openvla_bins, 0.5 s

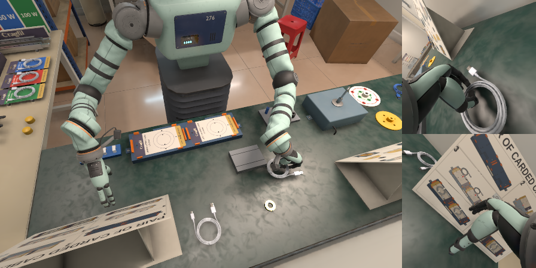R -275 162 636, -2 59 81, 29 78 -56, 81, tips 13 -10 103, 18 89 104, 3 90 105. L 324 127 793, -3 59 81, -100 -1 -3, 2, tips 15 -27 90, 16 -47 91, 5 -37 56. Base. Camera 723, 2 -59 -81

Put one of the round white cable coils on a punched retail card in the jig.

128 128 128 128 128 128 255 128 128 128 128 128 128 128 128 128 123 107 106 128 166 184 0 128 128 128 128 128 128 128 127 127 128 128 128
